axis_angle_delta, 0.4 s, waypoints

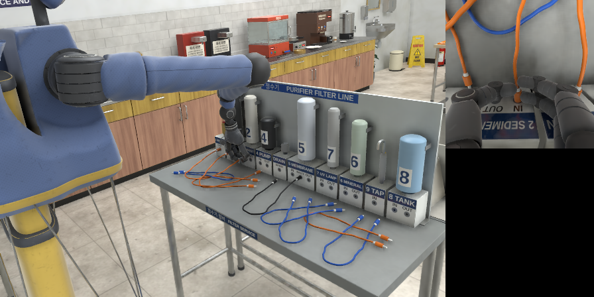R 830 91 40, 20 1 -98, 1 100 2, 2, tips 0 -16 159, 15 5 160, -15 12 160. Camera -225 -1323 788, 52 77 -36, 81 -59 -8

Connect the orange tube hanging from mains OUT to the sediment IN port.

position: -0.1 0.0 0.7; rotation: -0.11 0.84 0.53 0.3; gripper: 2.3; thumb: 0.0 -0.7 0.1; index: 0.0 1.8 -0.1; middle: 0.0 1.1 0.0
